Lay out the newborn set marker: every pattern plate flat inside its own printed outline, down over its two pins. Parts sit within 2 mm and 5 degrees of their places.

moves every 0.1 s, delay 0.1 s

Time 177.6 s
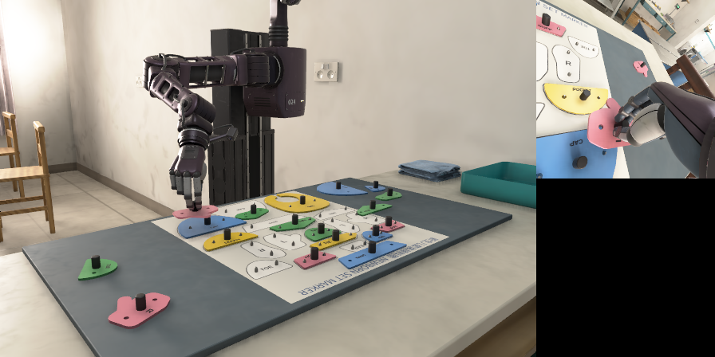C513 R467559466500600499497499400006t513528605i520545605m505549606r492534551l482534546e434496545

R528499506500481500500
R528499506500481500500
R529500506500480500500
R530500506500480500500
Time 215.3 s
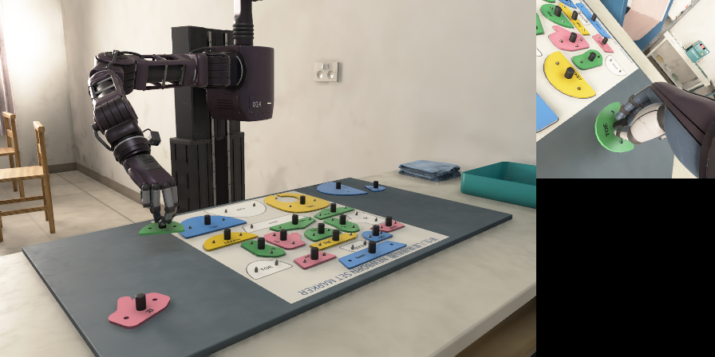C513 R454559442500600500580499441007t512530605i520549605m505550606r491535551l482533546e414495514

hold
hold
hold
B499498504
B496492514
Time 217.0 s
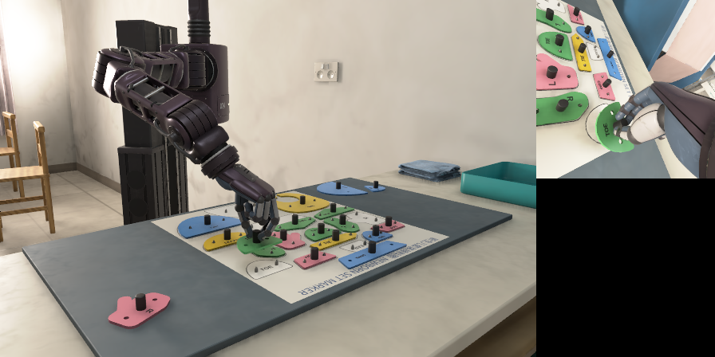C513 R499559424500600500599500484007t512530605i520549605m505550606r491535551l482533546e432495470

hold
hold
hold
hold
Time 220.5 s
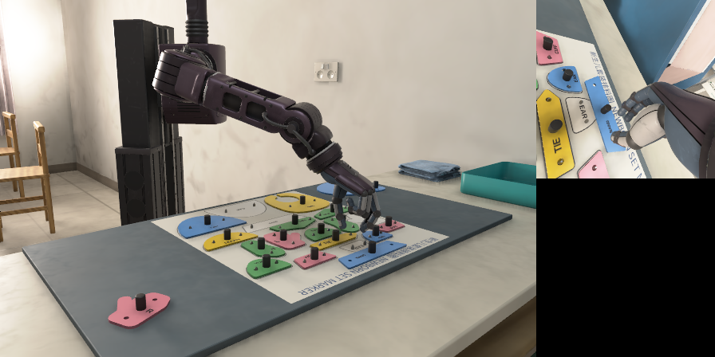C513 R542560437500600500597500475023t512522605i520557605m505557606r491534555l482533550e460496469

R519509507500501500500
R508506504
hold
hold
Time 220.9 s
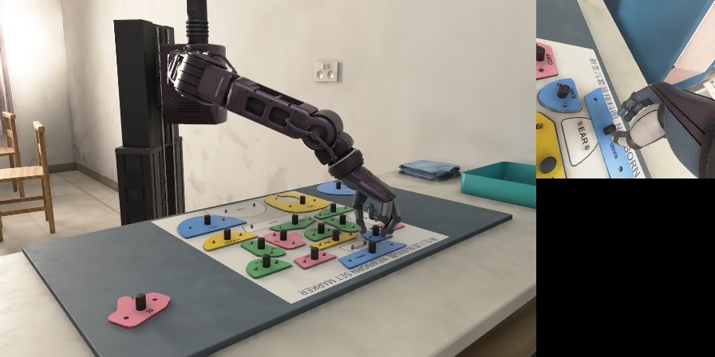C513 R549564440499600500597501474023t512522605i520557605m505557606r491534555l482533550e470498471

hold
R499507502499500499500
R500514502t500507500i500495500m500494500
R500516502
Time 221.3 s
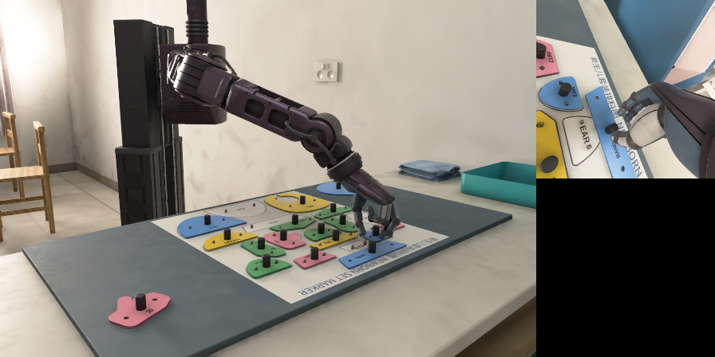C513 R549567440500600500597500474020t512523605i520556605m505556606r491534555l482533550e470499471

R500513502t500507499i500495500m500494499
R499508501t500507499i500495500m500494499
R499503501t500501500i500495500m500495500
Ri500494500m501500500
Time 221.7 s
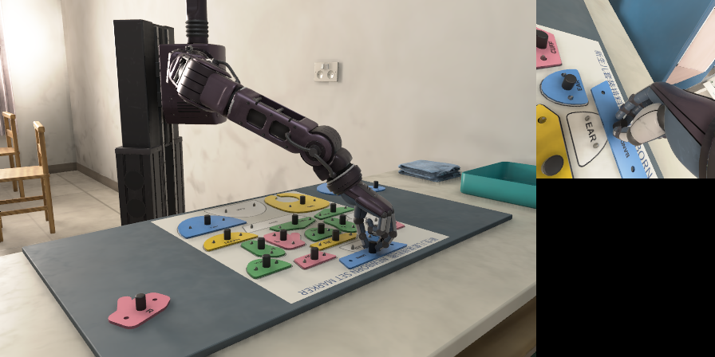C513 R549571440501600500597499474008t512529605i520549606m505550606r491534555l482533550e471501472

Ri500494500
R499501502t500505499i499498499m500497499
Rt501508498m499495499r500500498l500500498
hold
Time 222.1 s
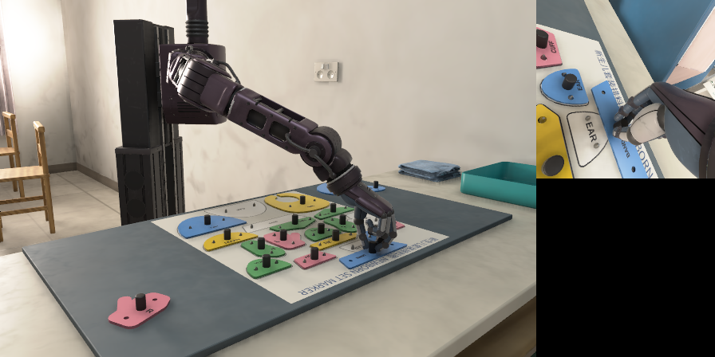C513 R550571440500600500597499474007t512529605i520547606m506550606r491534555l482533550e471501472

Ri499498499m500495498r500500497l500500498
Ri499497499m500496498l500500498
Rr500500498
R500499501
R499494501t501505498m500496499r500501499l500501499
R499487502
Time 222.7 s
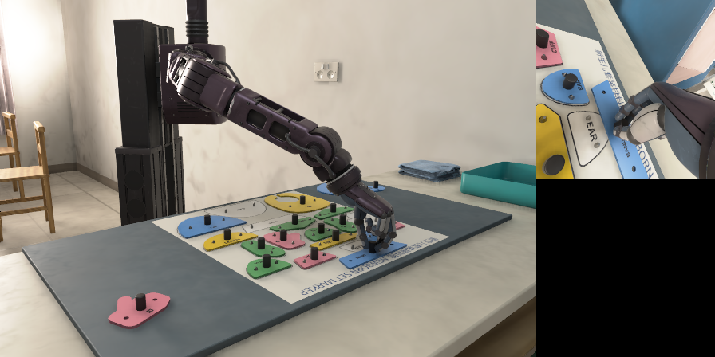C513 R549571440500600500597500474007t512529605i520548605m505550606r492534551l482533547e471501472

R497479504
R493475507i500498499
R486478515
R478484524
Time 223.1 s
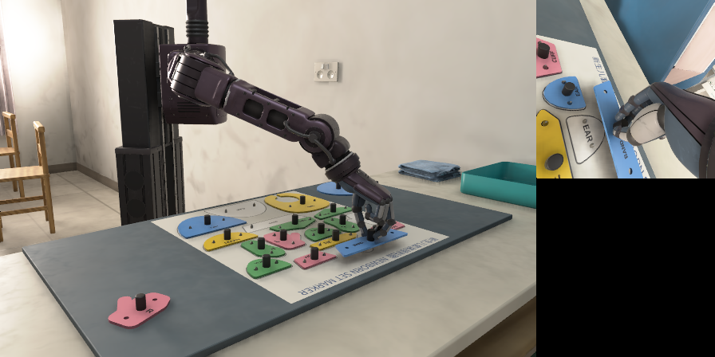C513 R548563442500600499596500474007t513529605i520548605m505550606r492534551l482534546e464496470

R470490532
R464495537
R461498539t499506498m500496498
R460499540
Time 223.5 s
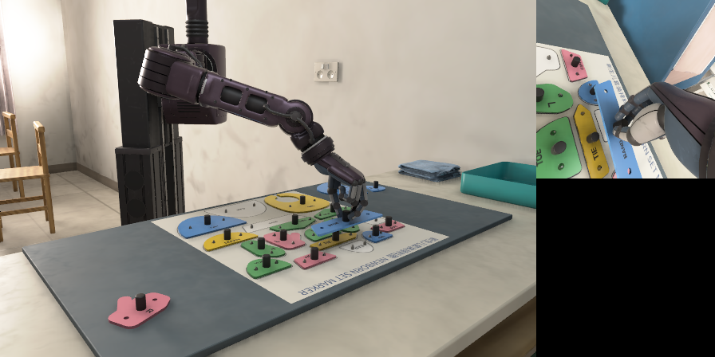C513 R537559453501600499596499474007t513529604i520548605m505550606r492534551l482534546e451495468

R461500541500500500500r500500499
R462501541
R462502540e464504509
R463504537e466507510
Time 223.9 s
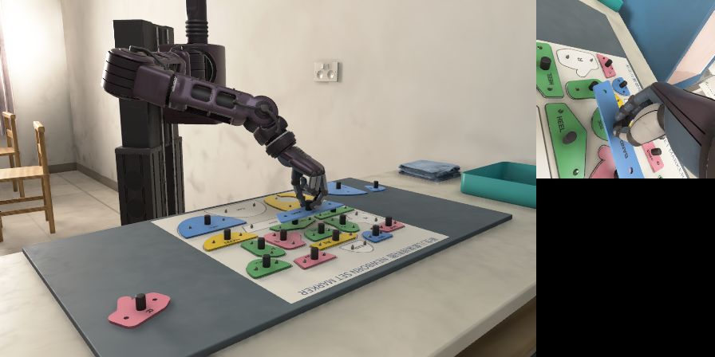C513 R519559471501600498596498473007t513529604i520548605m505550606r492534550l482534546e430496471

R468508533e472506509
R475512527e481501506
R484517518e491501503
R492519511
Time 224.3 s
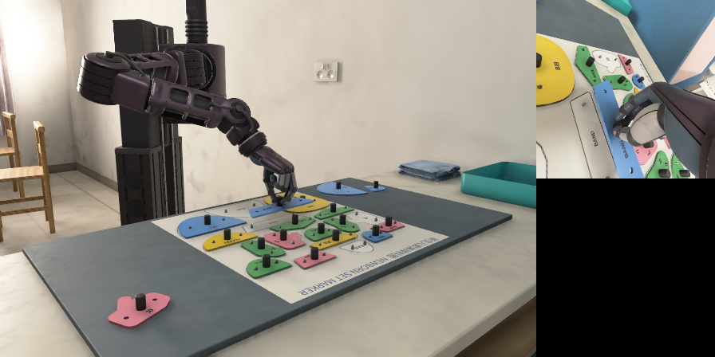C513 R506563484501600499596498474007t512529604i520548605m505550606r492534550l482534546e421498474

R497513505
hold
hold
hold
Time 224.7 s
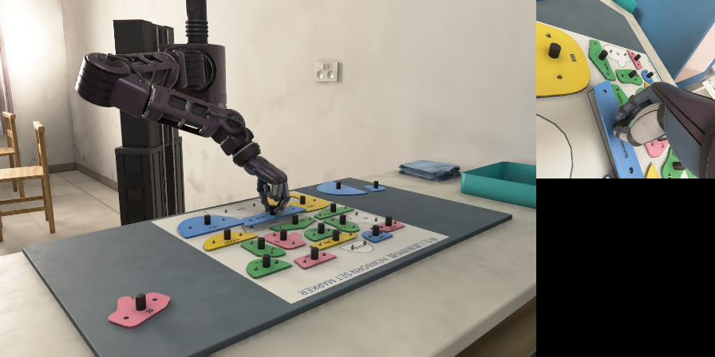C513 R505567485501600499596499474007t512529604i520548605m505550606r492534550l482534546e422498474

hold
hold
R502500500
hold
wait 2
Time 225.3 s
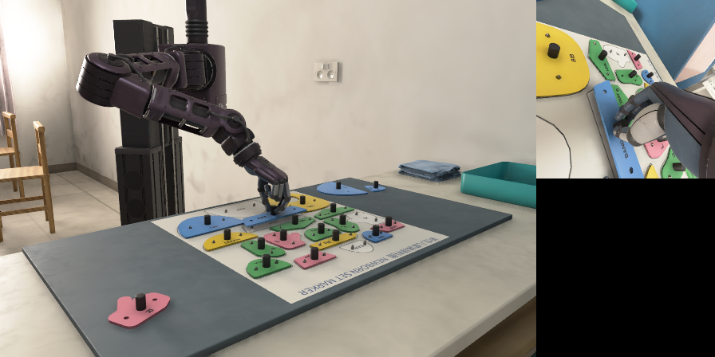C513 R505567485501600499596499474007t512529604i520548605m505550606r492534550l482534546e422498473

R500500501496498499500
R499501501493496498500
R499501501495497498500
R500502501
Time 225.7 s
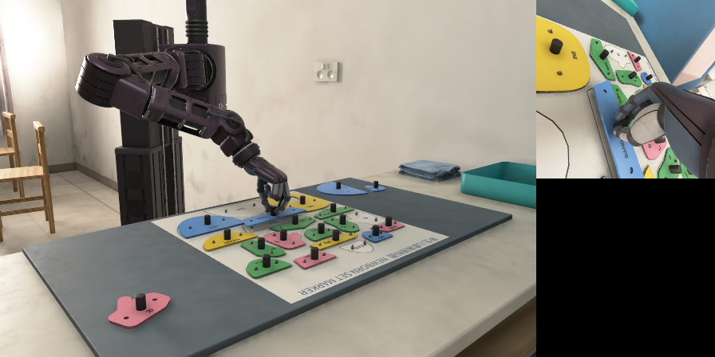C513 R505568485503600493597496477007t512529604i520548605m505550606r492534550l482534546e422498474

R501504501
R501507501
R500507501e505497498
R500507501e505497498
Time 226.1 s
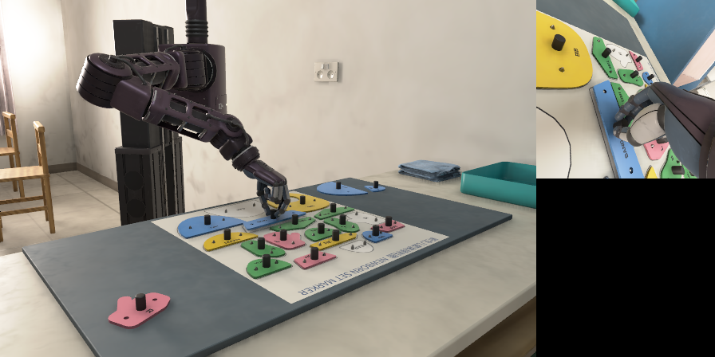C513 R505570485503600493597495477007t512529604i520548605m505550606r492534550l482534546e423499473

Re503499499
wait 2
Rt500504499i500499500m500497499
Rt500501500m500499500
R500499501t500499500i500501500m500501500
Rt500497500i500503500m500503500
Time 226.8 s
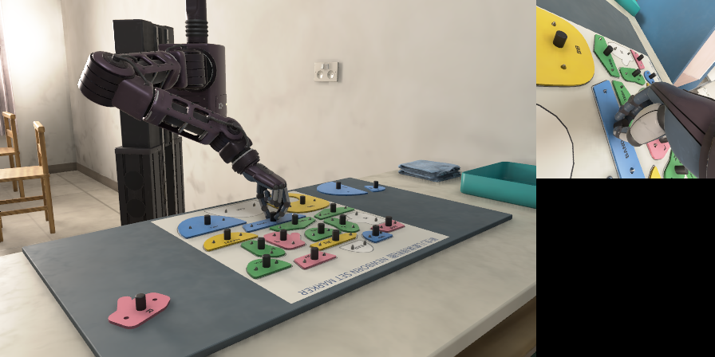C513 R505571485503600493597495477008t512529604i520548605m505550606r492534550l482534546e424498473

R501500501t500495500i500505500m500505500
R501498501t500494500i500508500m500507500r500500502l500500501
R501489501t500496500m500504500r500500503
R501479502l500500501
